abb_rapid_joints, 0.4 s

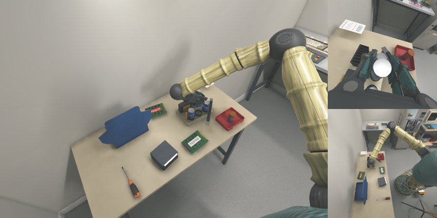R joints 119 36 37 99 86 95 151, 743 -416 179, -11 -73 -68, -99 14 0, 38. Torso joints 722. Base. Camera 290 169 970, 53 -35 -77, -63 -77 -9
MoveAbsJ [119.0,35.6,37.0,99.4,86.0,94.9,151.2], vmax, fine, tool0;
g_MoveTo 38.5;
Set_torso [722.3];
Set_base [0.0,0.0,0.0];

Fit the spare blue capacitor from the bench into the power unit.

MoveAbsJ [114.0,34.8,37.0,97.6,85.0,93.1,154.5], vmax, fine, tool0;
g_MoveTo 28.7;
